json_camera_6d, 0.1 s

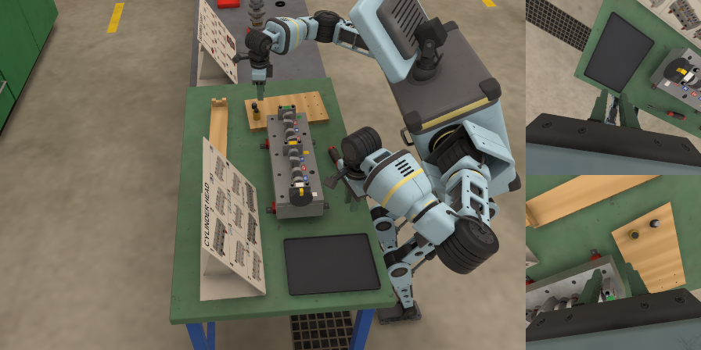R -7 -301 1714, 4 69 72, 8 -72 69, 42. L 232 74 1228, 3 69 73, -35 -67 65, 21. Base. Camera 1229, -4 -69 -72
{"right": {"position": [-0.007, -0.301, 1.714], "rotation": [-0.997, -0.030, 0.078, 0.075, -0.724, 0.686], "gripper": 0.042}, "left": {"position": [0.232, 0.074, 1.228], "rotation": [-0.937, 0.271, -0.219, -0.347, -0.674, 0.652], "gripper": 0.021}, "base": [0.000, 0.000, 0.000]}

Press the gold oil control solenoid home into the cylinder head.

{"right": {"position": [-0.023, -0.322, 1.761], "rotation": [-0.999, 0.021, 0.025, 0.001, -0.725, 0.689], "gripper": 0.042}, "left": {"position": [0.248, 0.089, 1.198], "rotation": [-0.928, 0.291, -0.232, -0.371, -0.662, 0.652], "gripper": 0.021}, "base": [0.000, 0.000, 0.000]}
